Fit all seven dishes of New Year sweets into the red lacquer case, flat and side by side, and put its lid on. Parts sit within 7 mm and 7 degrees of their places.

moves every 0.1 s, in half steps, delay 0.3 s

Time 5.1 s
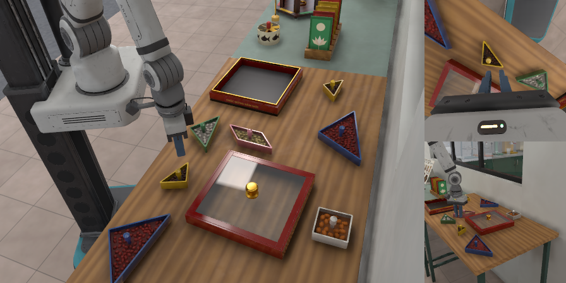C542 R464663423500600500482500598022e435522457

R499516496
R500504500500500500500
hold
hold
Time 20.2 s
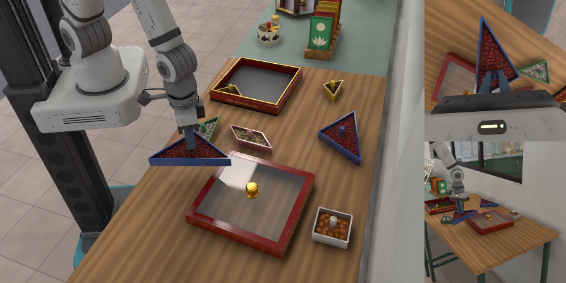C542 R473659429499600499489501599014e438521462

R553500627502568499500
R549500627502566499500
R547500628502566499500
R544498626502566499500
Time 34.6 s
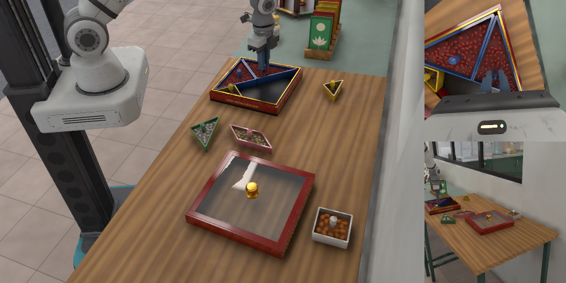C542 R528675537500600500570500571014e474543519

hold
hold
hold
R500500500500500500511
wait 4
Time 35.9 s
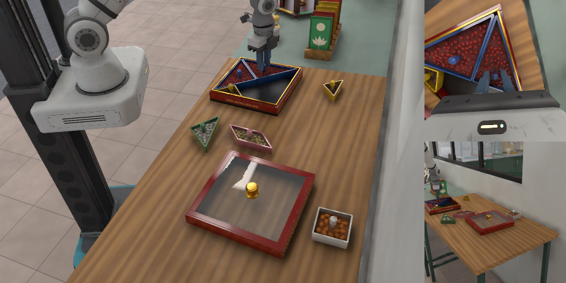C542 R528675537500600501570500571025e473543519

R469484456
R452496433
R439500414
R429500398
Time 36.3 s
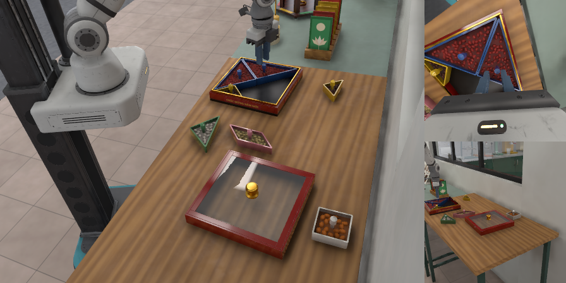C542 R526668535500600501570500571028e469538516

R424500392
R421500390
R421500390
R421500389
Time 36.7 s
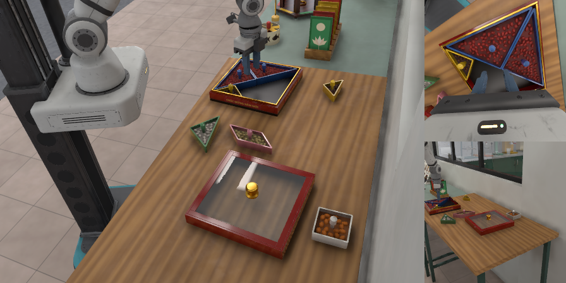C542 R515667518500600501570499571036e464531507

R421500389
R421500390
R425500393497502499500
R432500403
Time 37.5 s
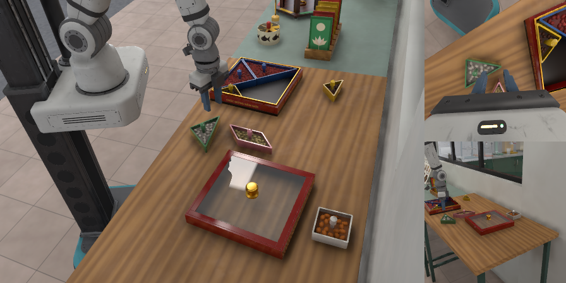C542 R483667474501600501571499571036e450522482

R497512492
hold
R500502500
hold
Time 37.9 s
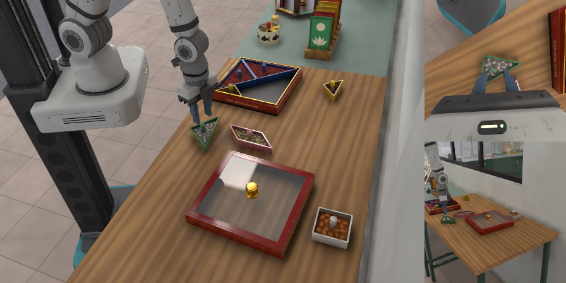C542 R477670465500600501570499571036e449523476

hold
hold
R499506498
R497516499
R497526499
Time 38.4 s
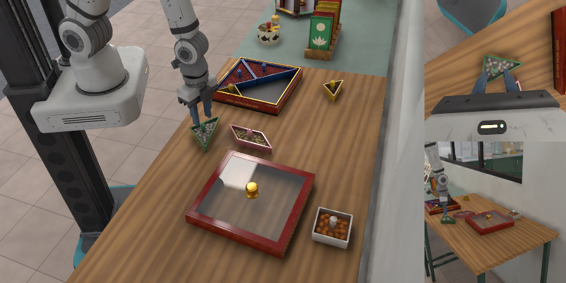C542 R477671465500600501570500571036e450523475

R497530499500500500490
R497526499
R500518500500500500464
hold
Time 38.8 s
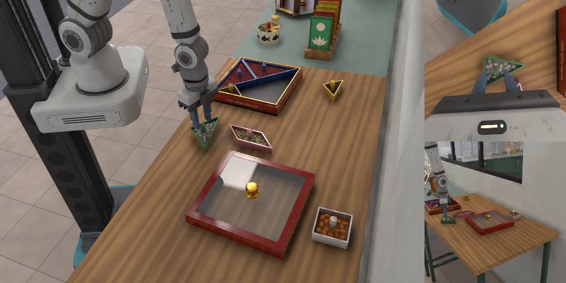C542 R476674465500600501570500571036e453525474

R500502500
hold
hold
hold
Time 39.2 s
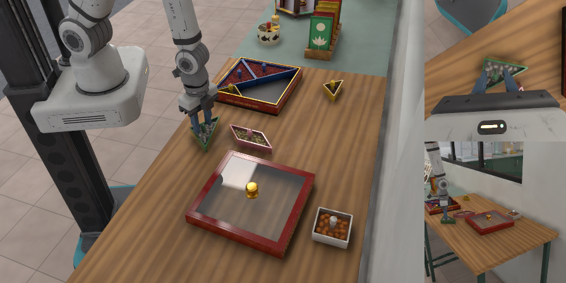C542 R476678465500600501570500571036e457528472

hold
hold
R501498502
R503490501500498500500
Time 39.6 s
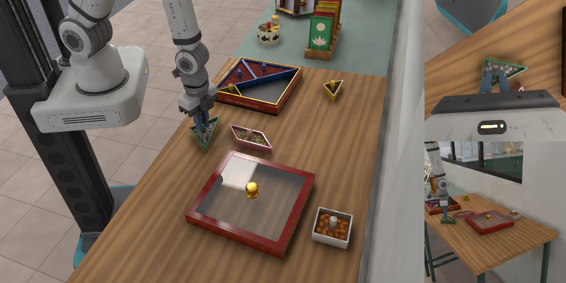C542 R476678464500600501570500571014e457528472

R506476504500492500500
R516448509499482498500
R525428516500470500500
R539434524500454500500
R550458531500442500500
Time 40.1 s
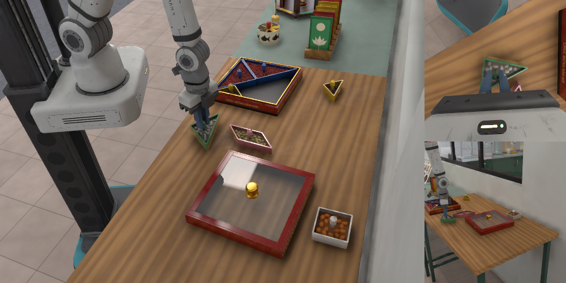C542 R477675465500600501568500574014e455527473

R559482534500432500500
R561494537500428500500
R561498539499426498500
R563498539499426498500
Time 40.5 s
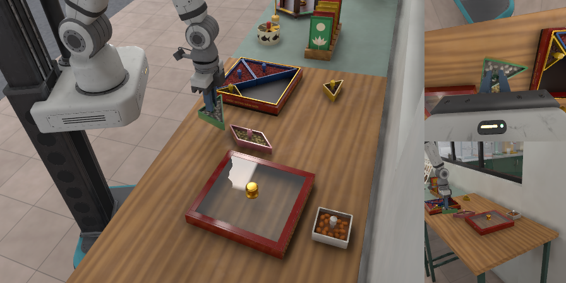C542 R486663470500600500538500592014e447520481

R563500539500426500500
R563500539500426500500
R563500539500426500500
R563498539499426498500
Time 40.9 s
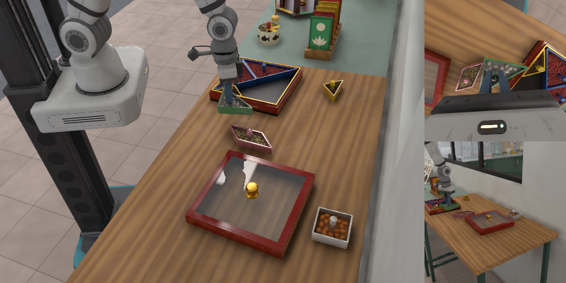C542 R497663477500600500492500600014e452523486

R561498539502426499500
R561498537502426499500
R560498535500428500500
R557498534499432498500
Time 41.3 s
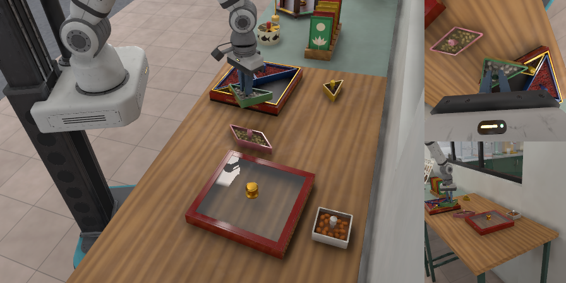C542 R512663486500600500437500578014e459527490

R548498531499444498500
R536500523499456498500
R524500514500472500500
R514502508502484499500
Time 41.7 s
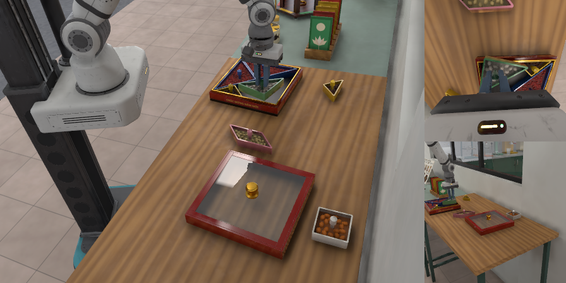C542 R524663494500600500407500538014e465531494

R503508503
R500512500
R500512500
R500508500
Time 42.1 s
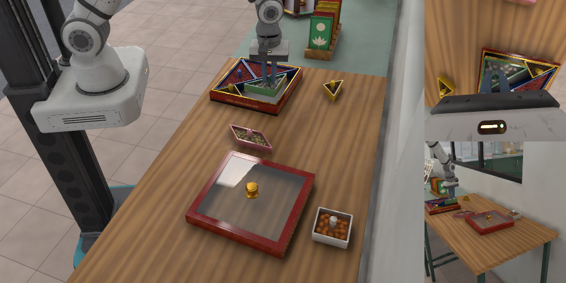C542 R529664497500600501402500520014e468534496

hold
hold
hold
hold
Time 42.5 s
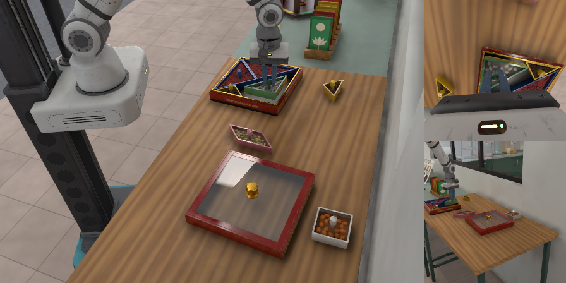C542 R528666497500600501402500520014e469535496

hold
R500500500498500501500
R502502499499498503500
R502504499499498503500
R501508497
R499508498
R500508500
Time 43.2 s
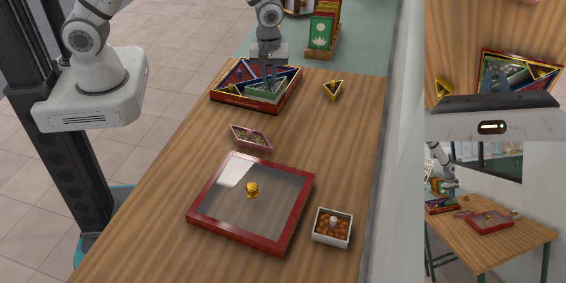C542 R529666497499600500402500519014e470535496

R498508501
R498510501
R500510500
R501510497
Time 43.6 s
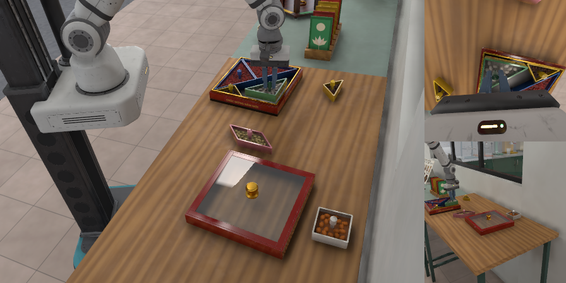C542 R529668496499600500402499519014e471536496

R501508497
R499508498
R499508498
R499510496
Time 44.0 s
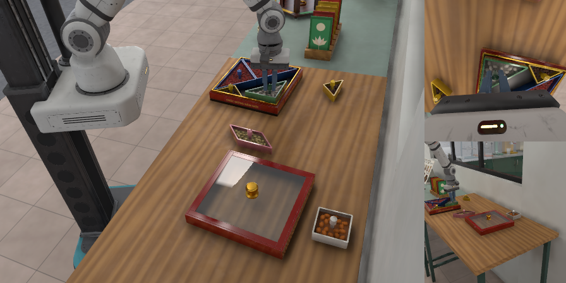C542 R529670496499600500402499519014e473538496

R500510496
R501508497
R501508497
R499508498
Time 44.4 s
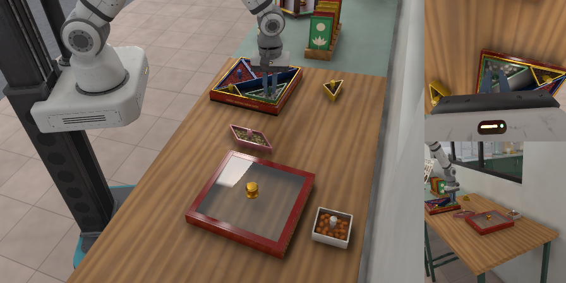C542 R529672496499600500402499519014e474539495

R498508501
R498506501
R500504500
hold
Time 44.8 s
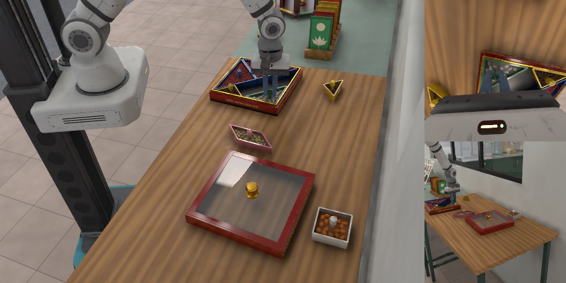C542 R529674495499600500402499519014e475540495

hold
R500502500500500500511
hold
hold
hold
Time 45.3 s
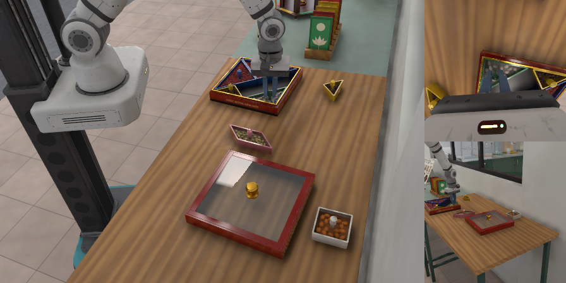C542 R529675495499600500402499519014e475541495

R500494500
R500484500
R497470497500502500500
R495458493500504500500
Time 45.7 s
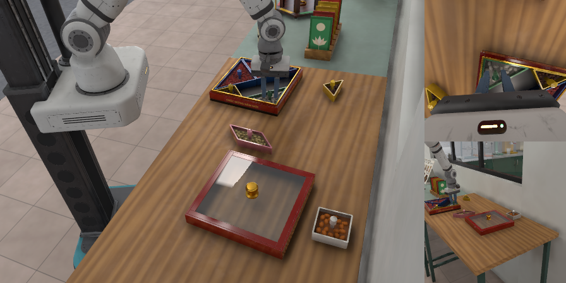C542 R529676495499600500402499519025e476541495

R490460478500512500511
R483476459500524500500
R471494434500536500500
R459500411500550500500
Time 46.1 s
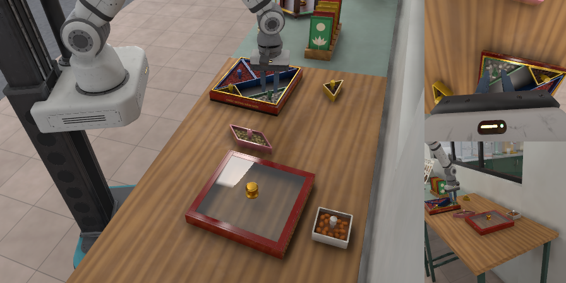C542 R528669494499600500402499521025e472538495

R450500393500560500500
R447500385499564498500
R452500392499560498500
R457500407500552500500
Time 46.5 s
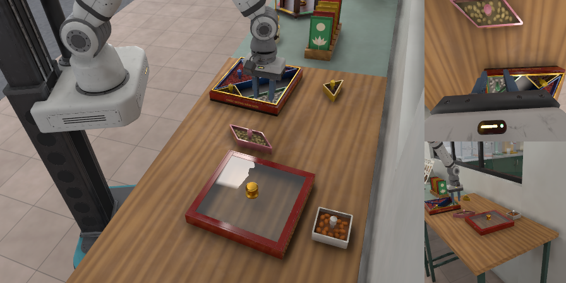C542 R522668479499600500413499549036e468534488

R468504431500538500500
R480512456500524500500
R490516478498512501500
R497512491498506501500
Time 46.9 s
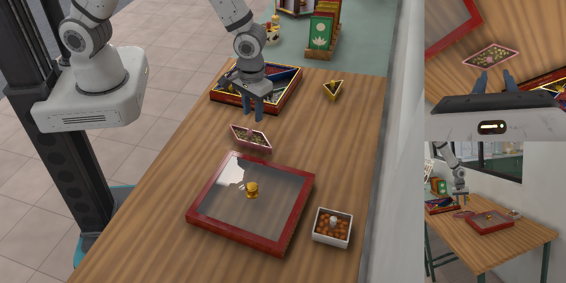C542 R512668458500600501439499579036e463532476

R499508498
hold
hold
hold
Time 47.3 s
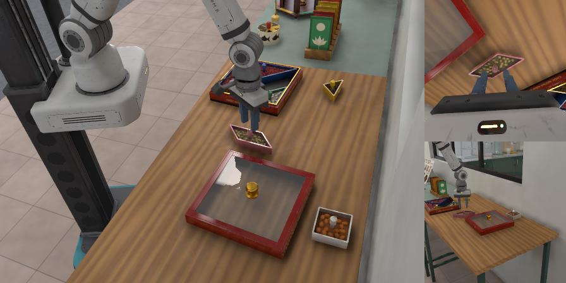C542 R510670454500600500446500584036e463533472

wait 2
R499506498
R497516497
R497526497
R499530498500500500490
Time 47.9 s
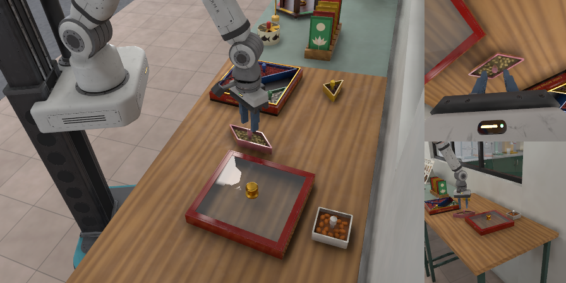C542 R510671454500600500446500584036e463533472

R500526500
R500518500500500500467
R500510500
hold
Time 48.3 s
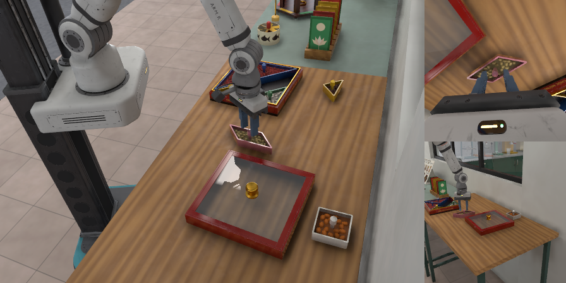C542 R510675454500600500446500584033e466536470

hold
R500500500
R501492504500502500500
R504476511500506500500
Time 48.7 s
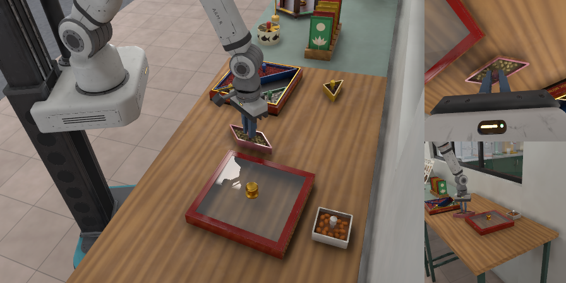C542 R510677454500600500446500584014e468538470

R512446526500516500500
R520420542500530500500
R532418563500544500500
R541436583502556499500
R549464597502566499500
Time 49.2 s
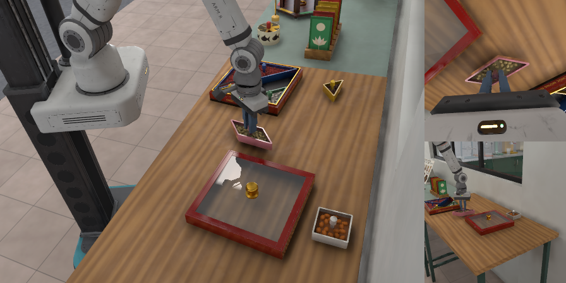C542 R511673456500600500451500587014e465534472

R551486603502572499500
R551498605502574499500
R551500605503574501500
R553498604502574499500
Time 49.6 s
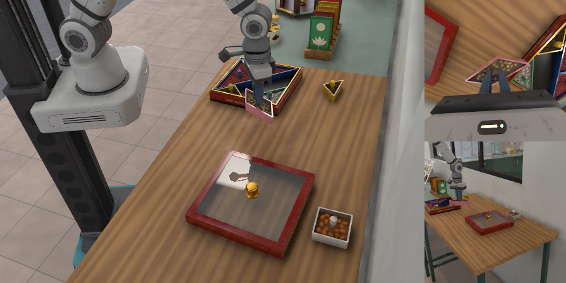C542 R519659472500600500487500599014e461529483

R551498605502574499500
R550498601502572499500
R545500594502566499500
R540500579500556500500
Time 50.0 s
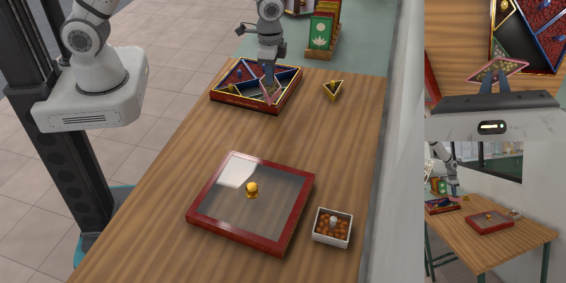C542 R530659494500600500539500592014e466532494

R532500563500544500500
R519504540502530499500
R510512522502516499500
R503524508
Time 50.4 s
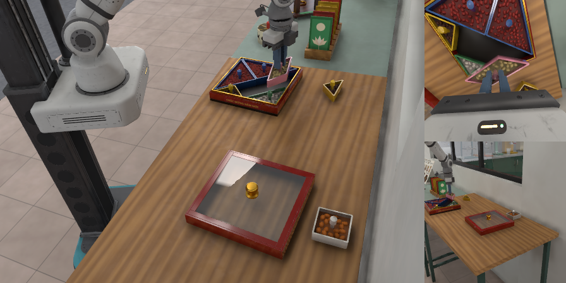C542 R539659513500600500576500565014e471537504

R501532502
R500526500
R499516498
hold
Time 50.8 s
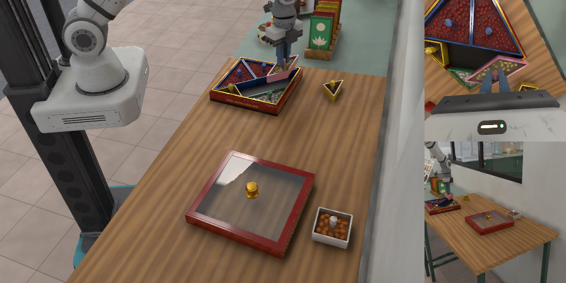C542 R542662519500600500585500553014e474541507

R500500500
hold
hold
hold
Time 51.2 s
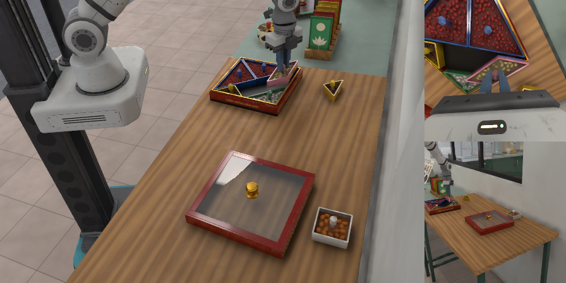C542 R542666519500600500585500553014e476543507

hold
R498500501500502500500
R499502503
R499506503
R500508500
R500510500
R500510500
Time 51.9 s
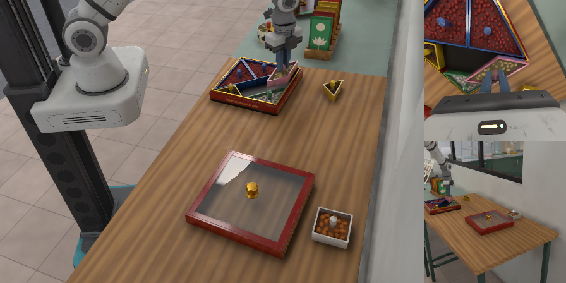C542 R542666519500600500585500553014e476543508

R500512500
R500512500
R499510498
R502508499
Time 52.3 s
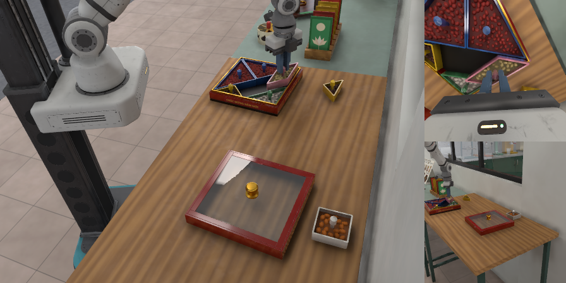C542 R542669519500600500585500553014e477544508

R502510499
R502510499
R499510498
R499510498
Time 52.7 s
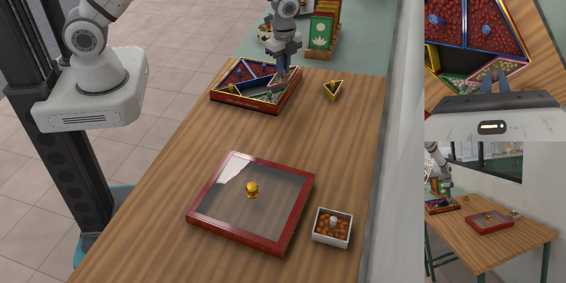C542 R542671519500600500585500553014e478545508

R500510500
R500508500
R500506500
R498504501
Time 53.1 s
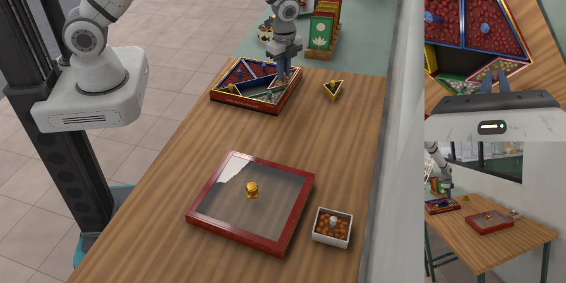C542 R543674519500600500585500553014e480547508

hold
hold
R500500500500500500511
hold
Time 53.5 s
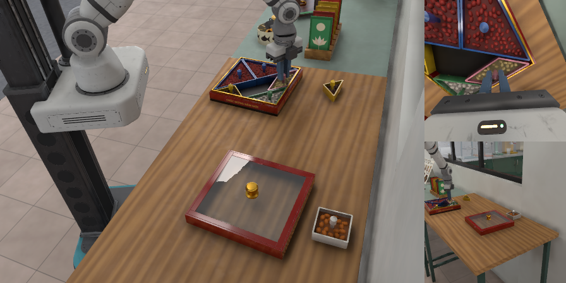C542 R543675519500600500585500553014e480548508

hold
hold
hold
hold
R500496500
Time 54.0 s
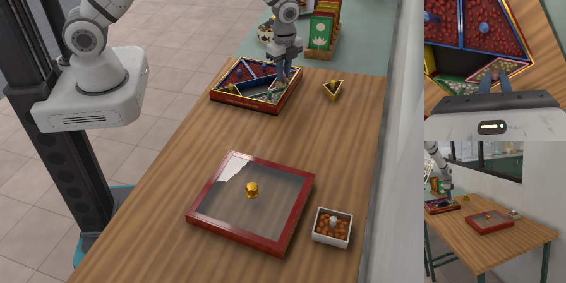C542 R543675519500600500585500553024e480548508

R500486500
R502472499
R504460499500498500500
R517462494500494500511
R536476489500486500500
